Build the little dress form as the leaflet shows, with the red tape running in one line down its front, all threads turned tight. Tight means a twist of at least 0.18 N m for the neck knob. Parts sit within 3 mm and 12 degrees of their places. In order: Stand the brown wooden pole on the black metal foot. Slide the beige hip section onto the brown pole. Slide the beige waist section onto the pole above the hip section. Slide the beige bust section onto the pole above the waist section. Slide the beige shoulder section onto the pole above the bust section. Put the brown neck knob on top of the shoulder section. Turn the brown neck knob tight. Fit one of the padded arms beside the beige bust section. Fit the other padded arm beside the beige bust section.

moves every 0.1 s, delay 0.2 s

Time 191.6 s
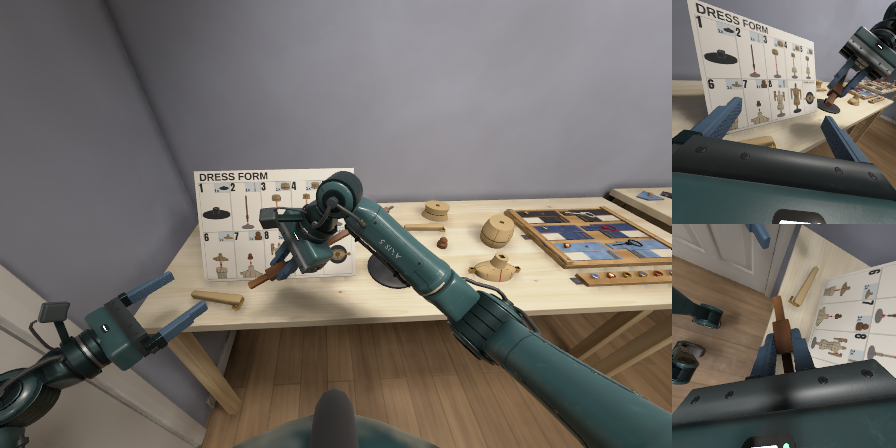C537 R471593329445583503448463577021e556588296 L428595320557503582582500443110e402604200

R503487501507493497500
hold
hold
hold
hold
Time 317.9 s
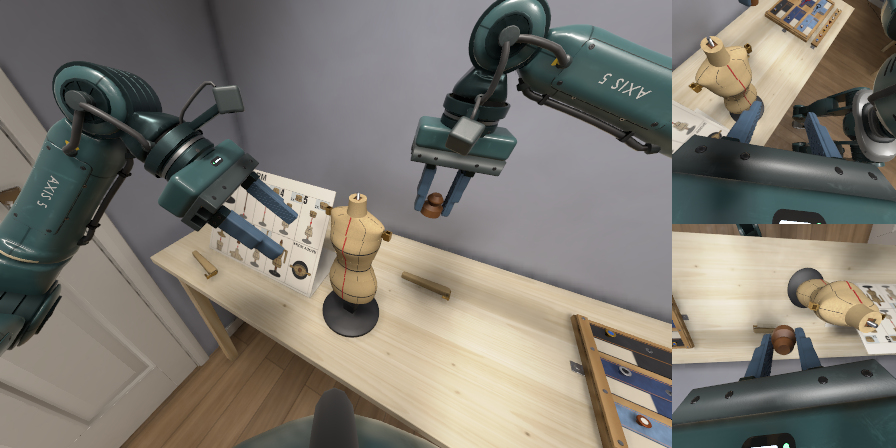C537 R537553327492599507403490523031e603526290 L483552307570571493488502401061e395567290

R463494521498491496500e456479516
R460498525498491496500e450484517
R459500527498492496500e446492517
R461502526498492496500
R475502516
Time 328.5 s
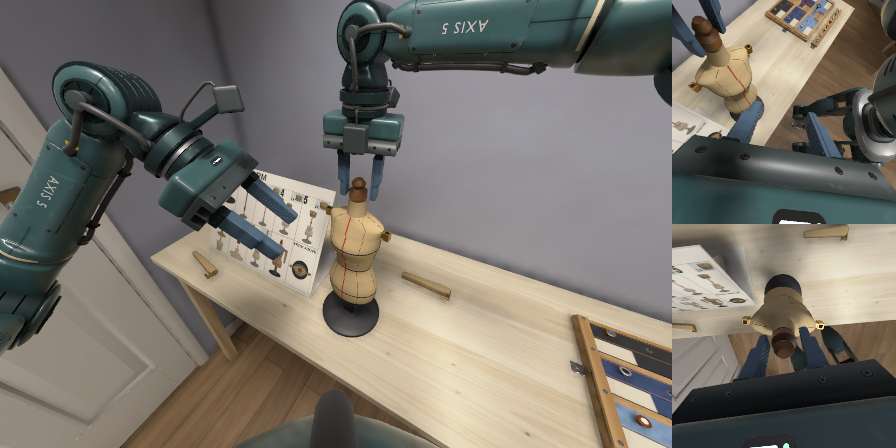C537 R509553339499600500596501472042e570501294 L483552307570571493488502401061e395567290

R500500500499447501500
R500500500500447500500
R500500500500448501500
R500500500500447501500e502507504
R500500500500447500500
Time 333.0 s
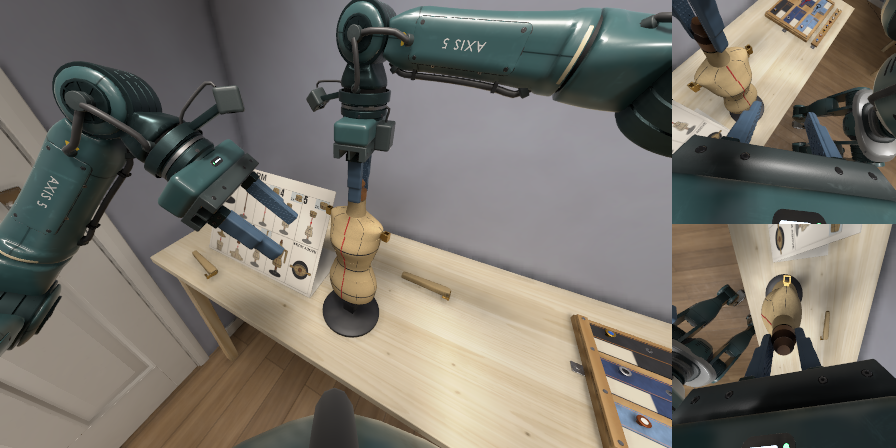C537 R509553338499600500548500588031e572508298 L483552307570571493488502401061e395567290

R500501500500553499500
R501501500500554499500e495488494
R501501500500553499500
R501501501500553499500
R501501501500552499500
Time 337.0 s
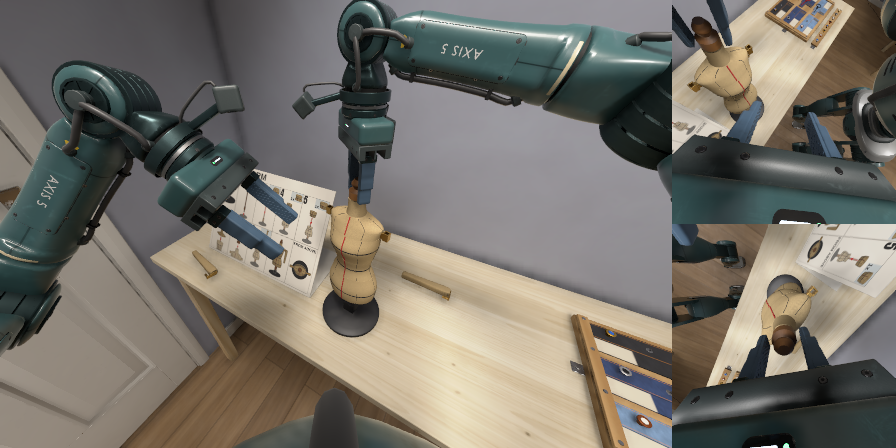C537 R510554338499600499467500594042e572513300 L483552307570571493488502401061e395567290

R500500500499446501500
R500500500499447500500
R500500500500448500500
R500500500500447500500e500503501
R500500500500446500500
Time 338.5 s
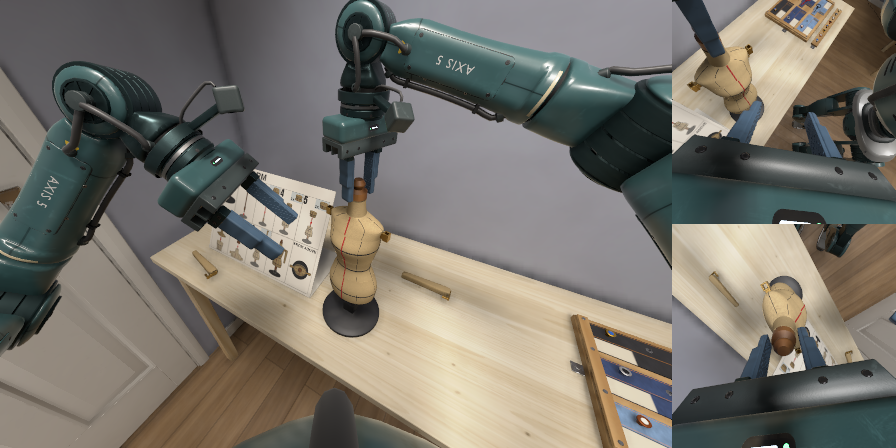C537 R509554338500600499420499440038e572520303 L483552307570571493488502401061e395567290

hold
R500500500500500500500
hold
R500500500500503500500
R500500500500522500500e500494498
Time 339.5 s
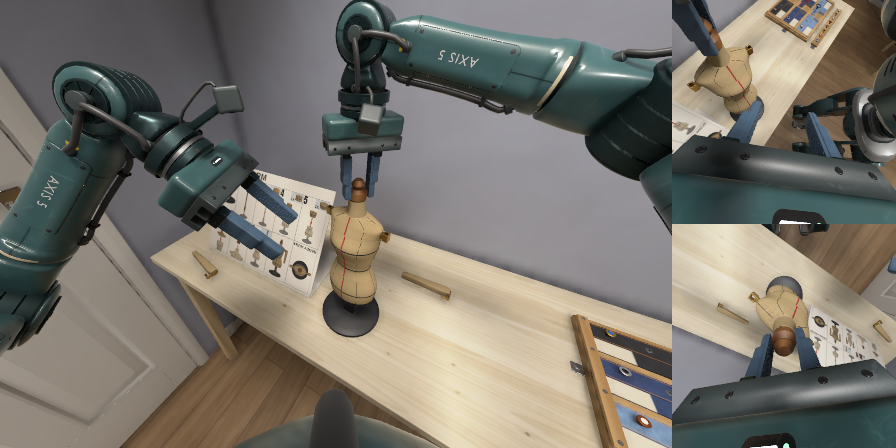C537 R509554338499600499401499488030e572515301 L483552307570571493488502401061e395567290

R500501500500553498500
R500501500500553498500
R501501500500553499500
R501501499500553499500
R501501500500554499500e497489495
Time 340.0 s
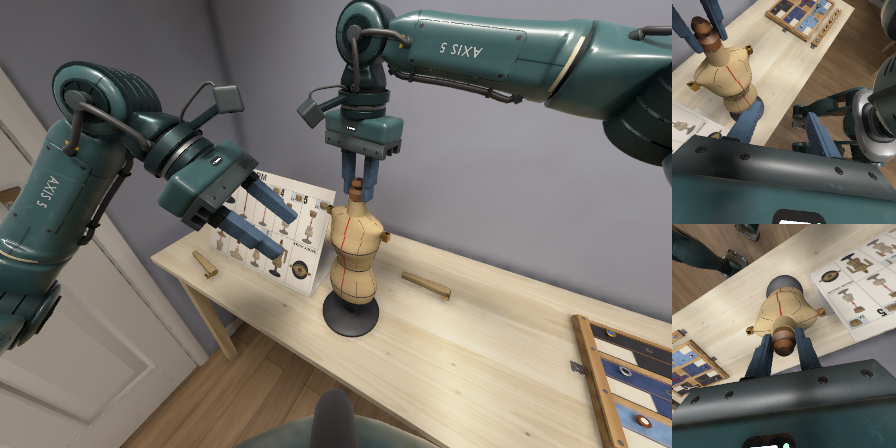C537 R509554338499600500436500577030e572511299 L483552307570571493488502401061e395567290

R500501500500553498500
R501501500500553499500
R501501500500553499500
R501501500500553499500
R500501500500554499500
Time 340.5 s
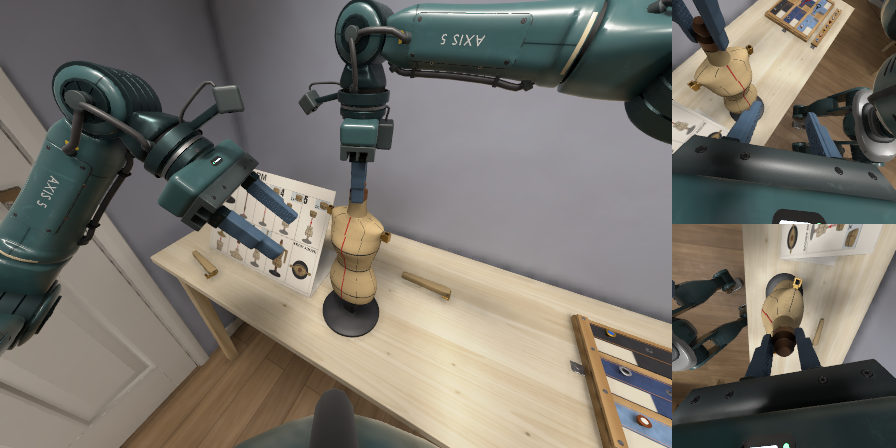C537 R509554338500600500529500596030e571506297 L483552307570571493488502401061e396567290

R500501500501553499500
R500501500501553499500
R501501500501553498500
R501501501501553498500
R501501501501553498500
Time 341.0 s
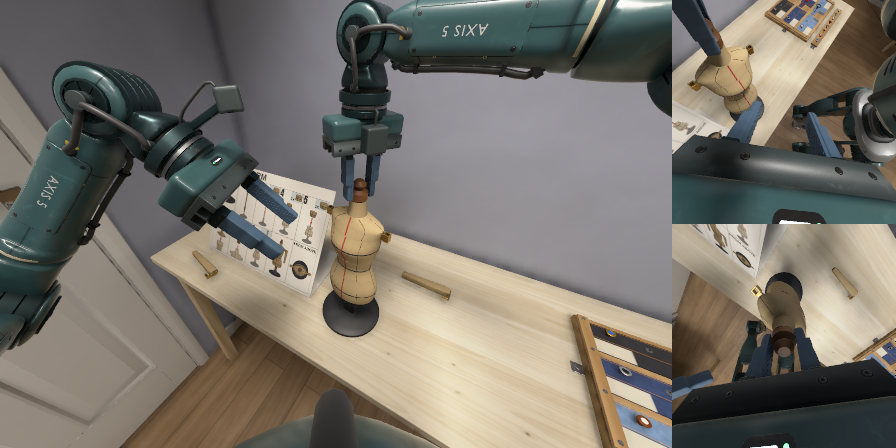C537 R509554338499600499596501528030e570501294 L483552307570571493488502401061e395567290

R501501500500554498500
R501501500500554498500e491486491
R501501500500553498500
R501501500500552498500
R501501500500553498500
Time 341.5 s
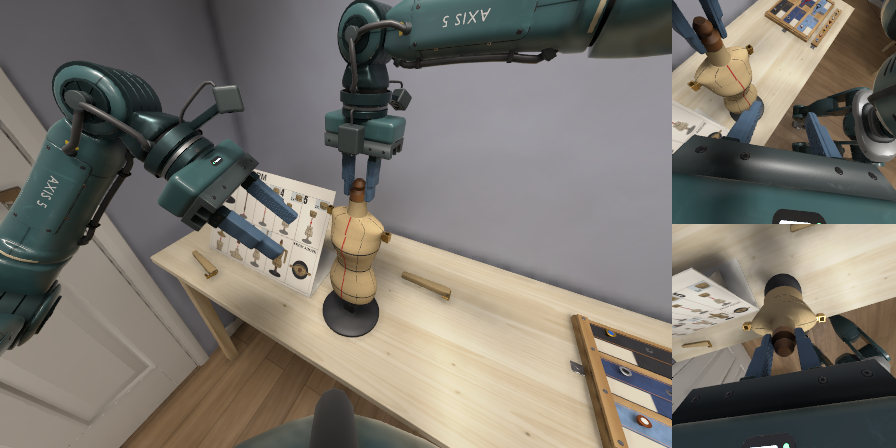C537 R509554338498600500576501435030e567496291 L483552307570571493488502401061e395567290

R501501499500554498500
R501501499500550499512
R501501500499532499500
hold
R499500501500501500500
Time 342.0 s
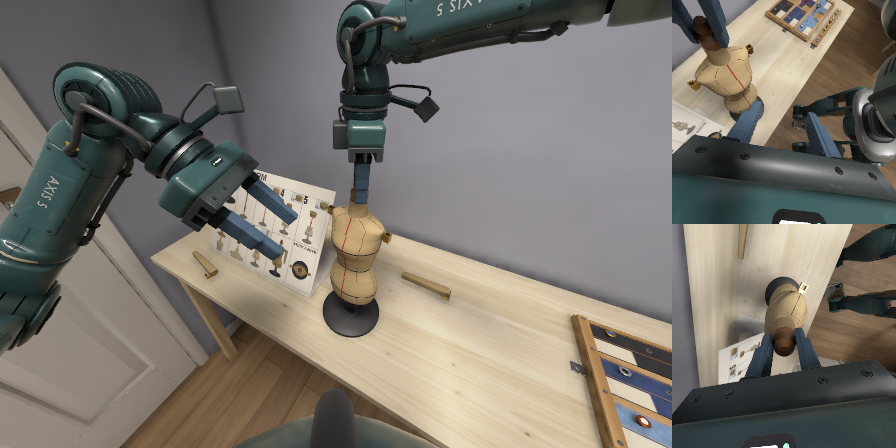C537 R510554338500600500489500401032e563490286 L483553307570571493488502401061e395567290

R499500500
hold
hold
hold
R500500500500478500500
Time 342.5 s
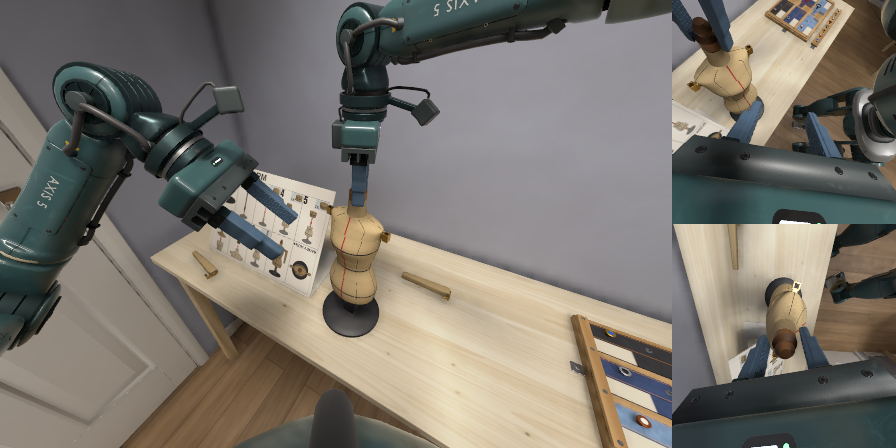C537 R509554338500600499480499402042e562490286 L483552307570571493488502401061e395567290

R500500500499456501500e507507506
R500500500499448501500
R500499500500448501500
R499500500500448501500
R500500500499448501500
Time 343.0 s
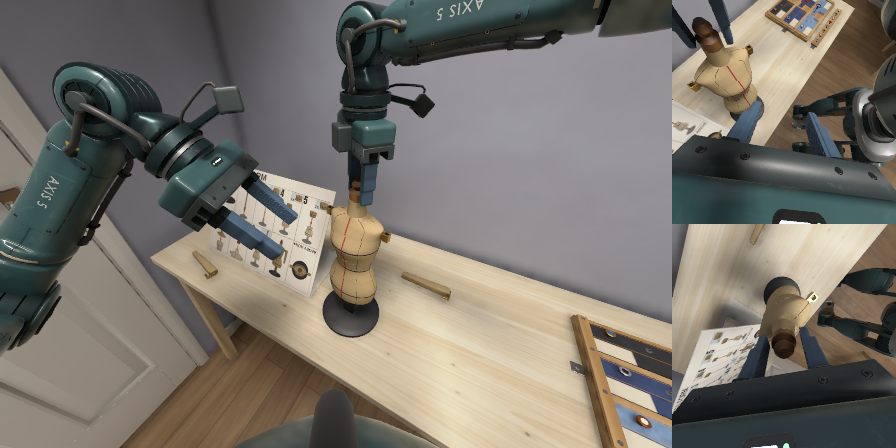C537 R509554338500600499540500408042e564492288 L483553307570571493488502401061e395567290

R499500500499447501500
R500500500500448501500
R500500500500448501500
R499500500499447500500e503509505
R500500500499447500500
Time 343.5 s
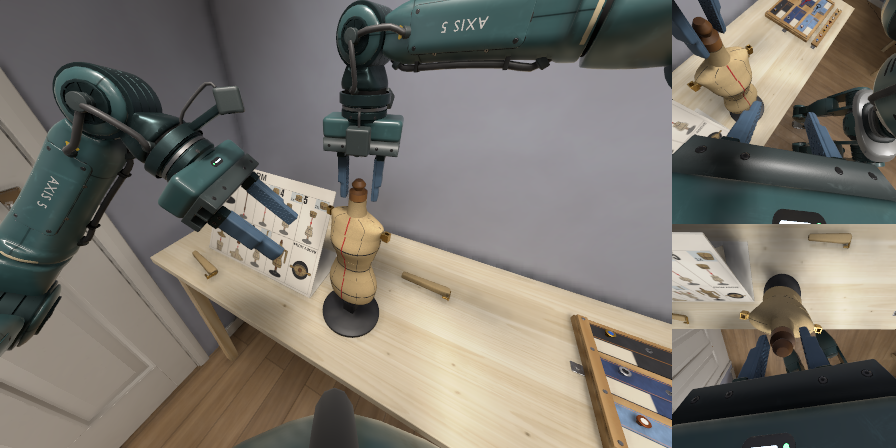C537 R510554338499600499598501481042e569499293 L483553307570571493488502401061e395567290

R499500500500447501500
R500500500500448501500
R500500500499447501500
R500500500499448501500e501508505
R500500500499448501500
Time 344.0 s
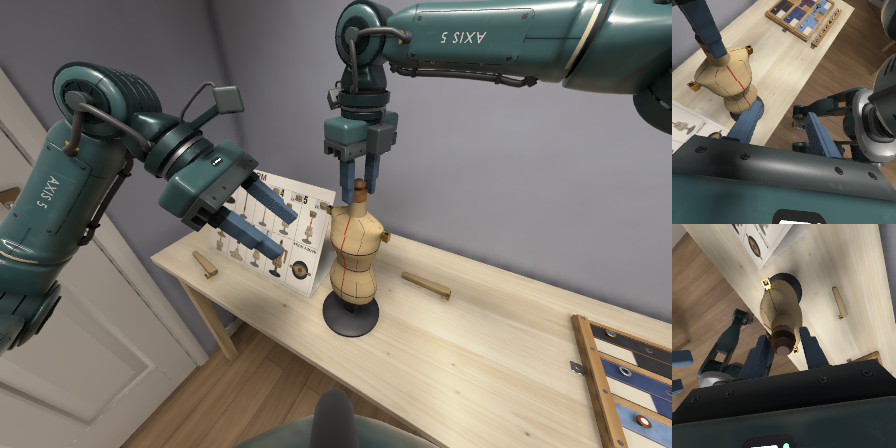C537 R509554338500600499570501571042e571504296 L483552307570571493488502401061e395567290

R500500499500447500500
R499500500500448500500
R499500500499447501500
R500500500499448501500e501507503
R500500500500447501500
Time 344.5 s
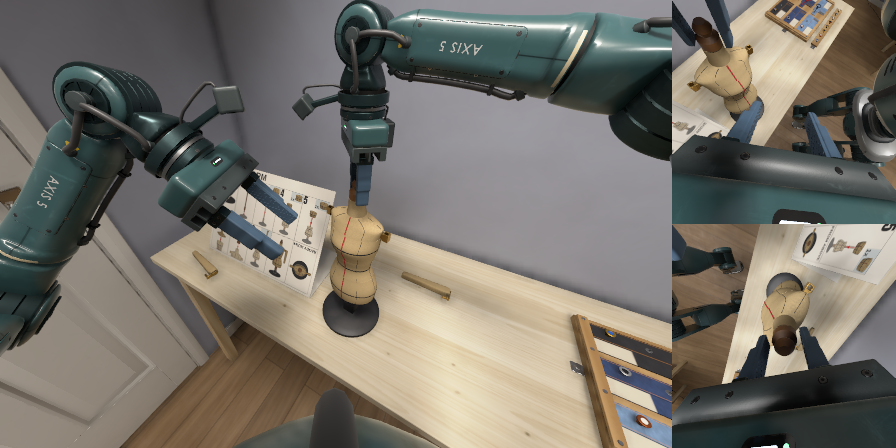C537 R509554338500600499480501598042e572510299 L483552307570571493488502401061e395567290

R500499500500447500500
R500500500499447500500
R499500500499447500500
R499500500499447501500e500506503
R500500500500447501500
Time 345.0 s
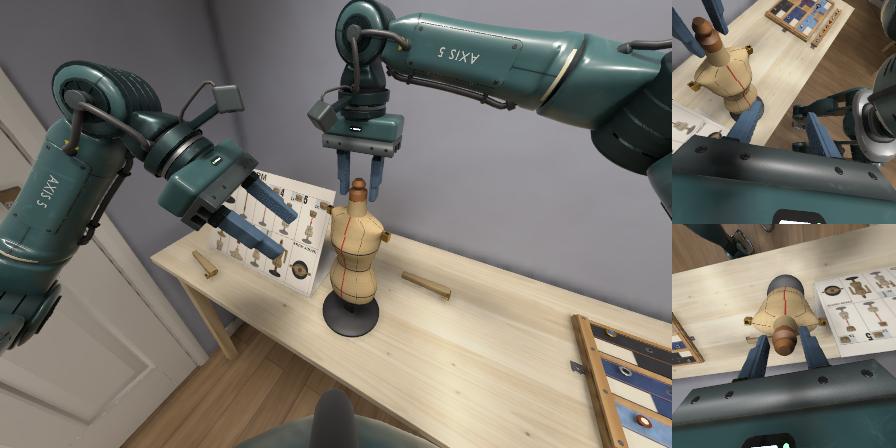C537 R510554338500600499407500538042e572514301 L483552307570571493488502401061e395567290

R500500500500448501500
R500500500500451500500
R500500500500470500500
R500500500500489500500
R500500500500498500500
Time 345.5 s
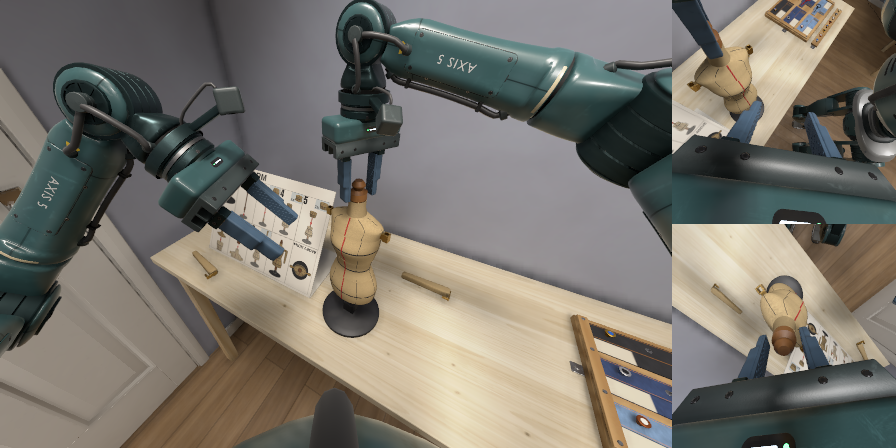C537 R509554338500600500414500449042e572518302 L483553307570571493488502401061e395567289

hold
R500500500500500500496
hold
R500501500
hold
hold
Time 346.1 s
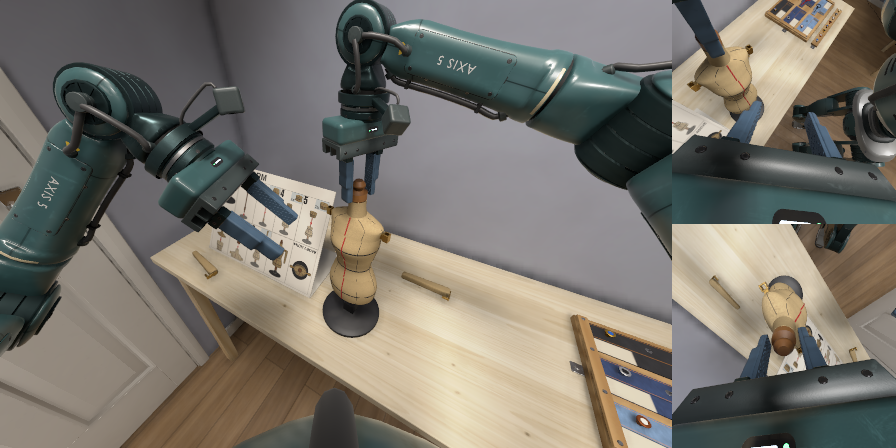C537 R510554338500600500417500445038e572519303 L483553307570571493488502401061e395567290

R500500500500500500462
hold
hold
hold
R500500500500504500500
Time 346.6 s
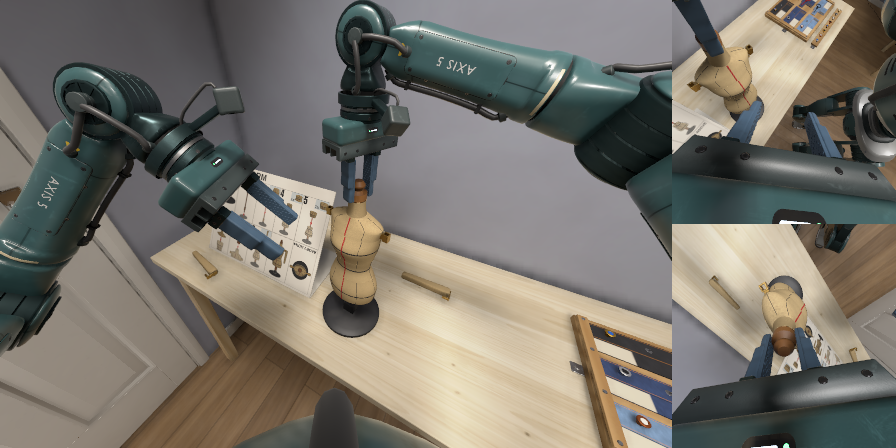C537 R509554338500600500417500445030e572519303 L483553307570571493488502401061e395567290

R500500500500522500500
R500500500500542500500e500492497
R500500500500551499500
R500500500500553499500
R501500500500553499500
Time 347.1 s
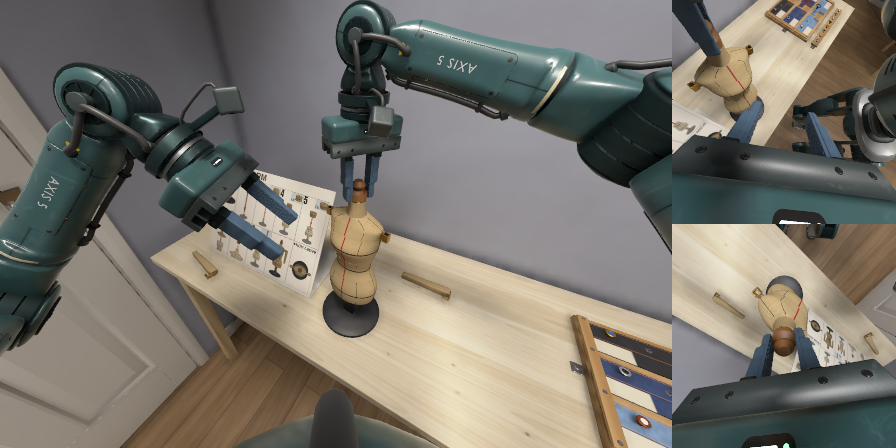C537 R509554338499600499404499474030e572517302 L483553307570571493488502401061e395567290

R501500500500553499500
R501500500500552499500e499490496
R501500500500553498500
R501500500500553498500
R500500499500552499500
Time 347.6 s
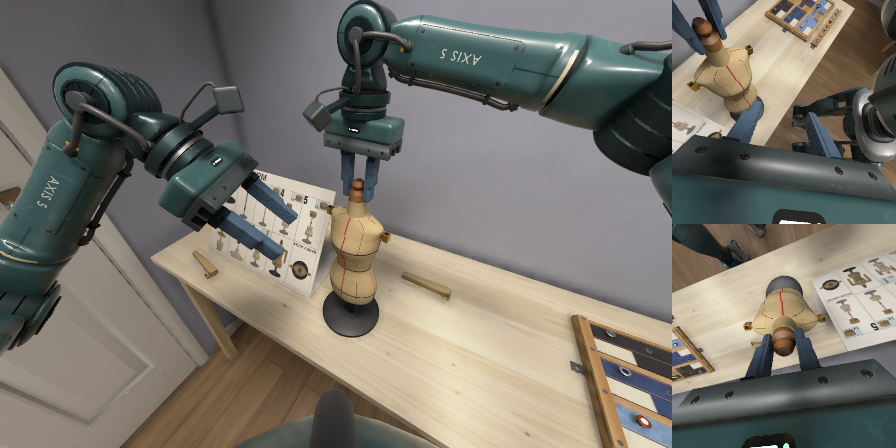C537 R509554338498600499424499566030e573513300 L483553307570571493488502401061e395567290

R501500499500552499500
R501500499500553499500e497489495
R500500500500553499500
R500500500500552499500
R500500500500552499500
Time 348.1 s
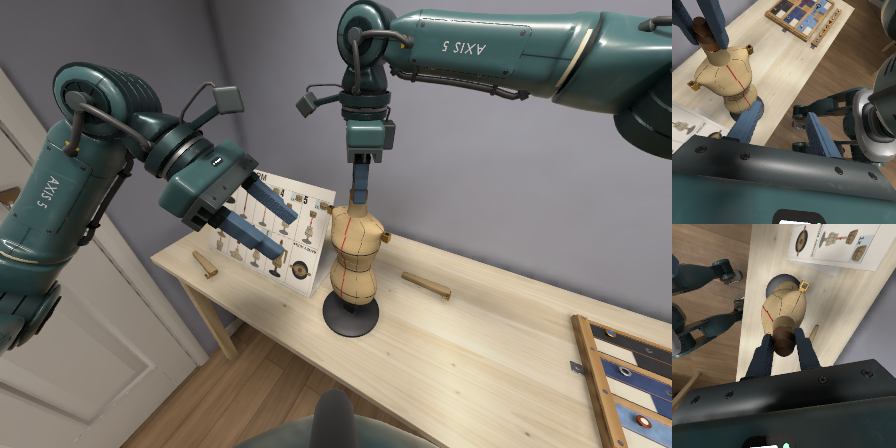C537 R509554338499600500513500599030e572508298 L483552307570571493488502401061e395567290

R501500500500553499500e497488494
R501500500501553499500
R501501500501553499500
R501501500501553498500
R501501500500552498500
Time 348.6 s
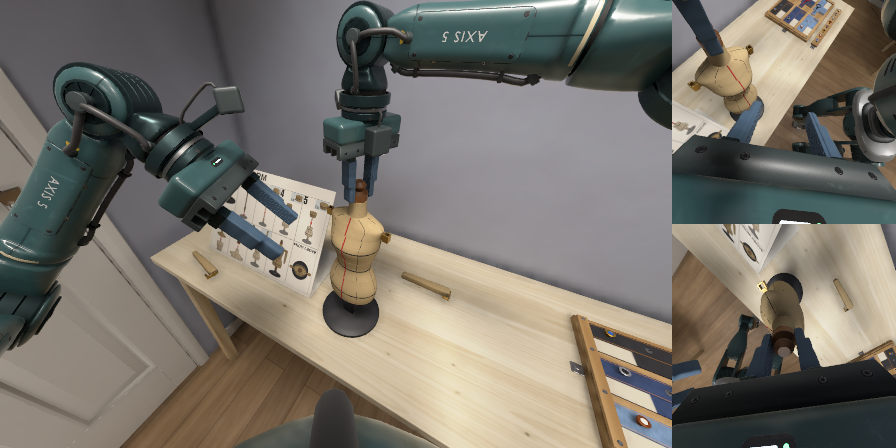C537 R509554338499600499589501545030e571503295 L483553307570571493488502401061e395567290

R501501500500552498500e492487492
R501501500500553498500
R501501500500553498500
R501501500500553498500
R501501500500552497500
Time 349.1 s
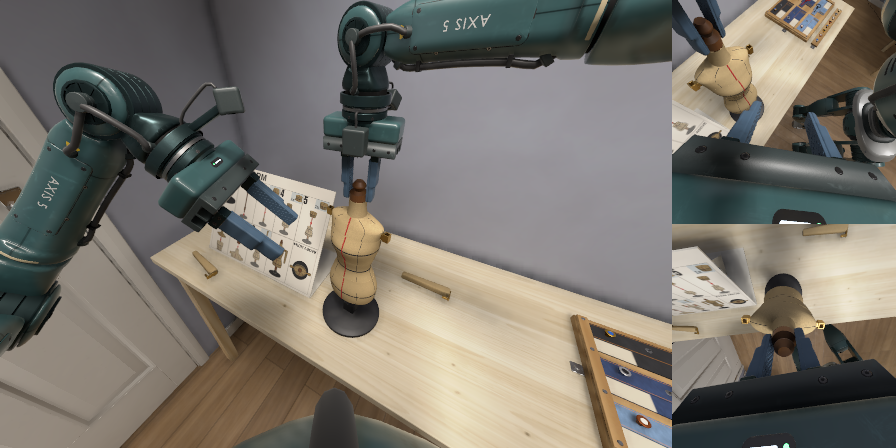C537 R509554338498600500587501450030e569497292 L483553307570571493488502401061e395567290

R501501500500553498500
R501501500500553499500e488488490
R501501500500549499512
R501501500500531499500
hold
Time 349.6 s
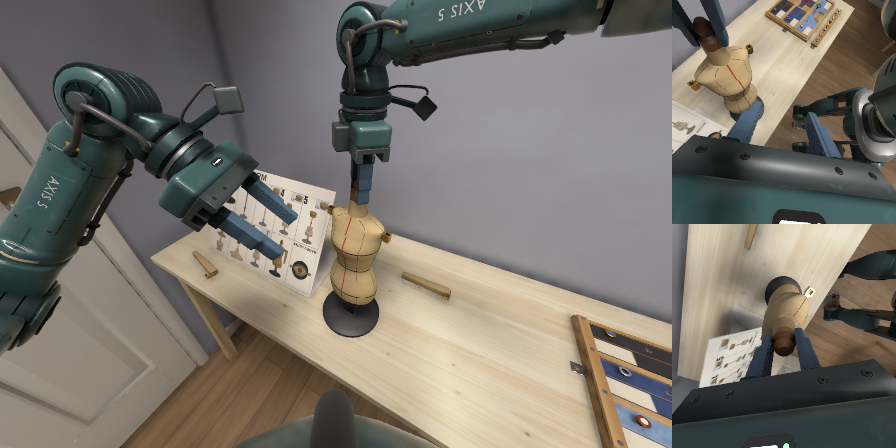C537 R509554338499600500507500400030e564491287 L483553307570571493488502401061e395567290

hold
R500499500500500500500
hold
hold
R499500500499478500500
R499500500499456500500
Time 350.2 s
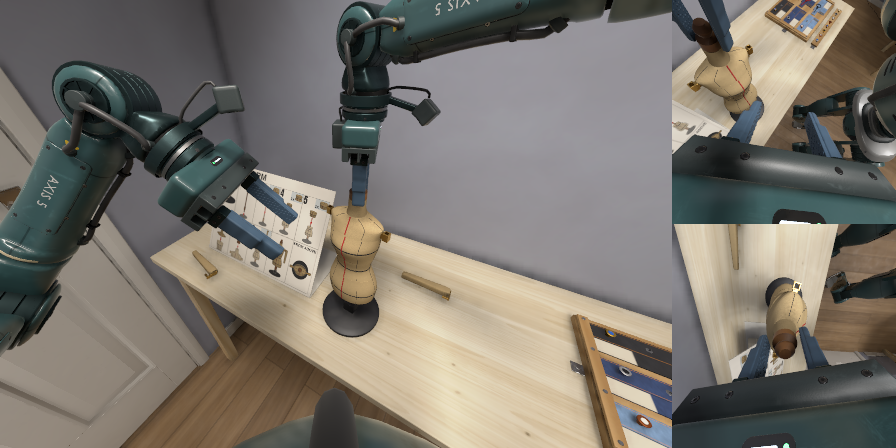C537 R510554338500600500479500402042e562489286 L483552307570571493488502401061e395567290

R500500500499447501500
R500500500499447501500
R500500500500447501500
R499500500500447501500e507509506
R500500500499448500500
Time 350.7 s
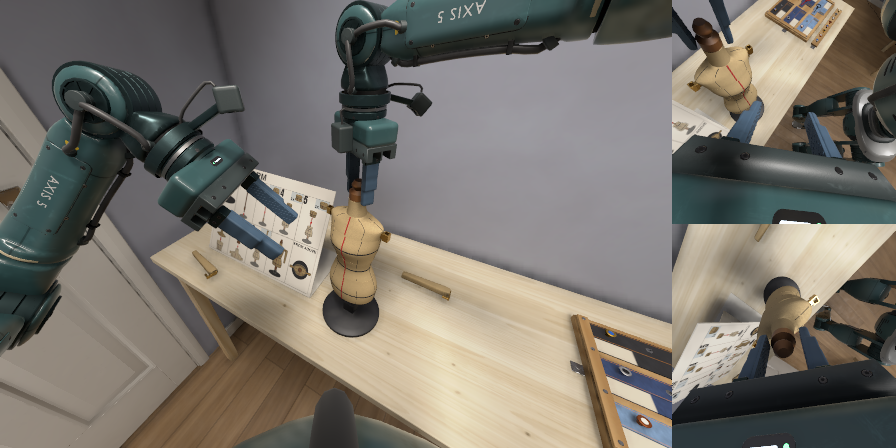C537 R510554338500600499548499412042e566494290 L483552307570571493488502401061e395567290

R500500500500448500500
R500500500499447501500
R499500500499447501500
R499500500500448501500
R500500500500447500500e503508505
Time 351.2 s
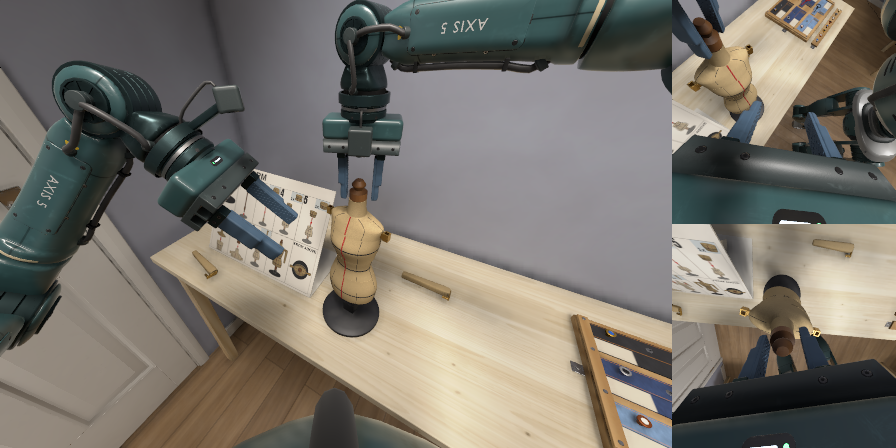C537 R510554338500600500600500492042e569500294 L483552307570571493488502401061e395567290

R500500500499447500500
R499500500499447500500
R500500500499447501500
R500500500499448501500e503508504
R500500500500447501500
